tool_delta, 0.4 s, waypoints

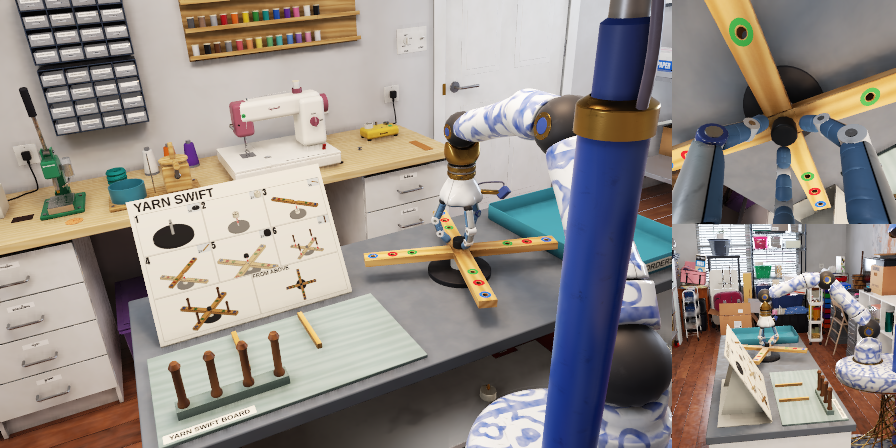R 240 551 1079, 0 100 -1, -75 0 -66, 41, tips 0 -28 146, 24 14 146, -25 14 146. Base. Camera 641, -3 42 91, 100 8 0

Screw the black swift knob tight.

R500500501500501396490t500504499i497497499m504498499 B500500500
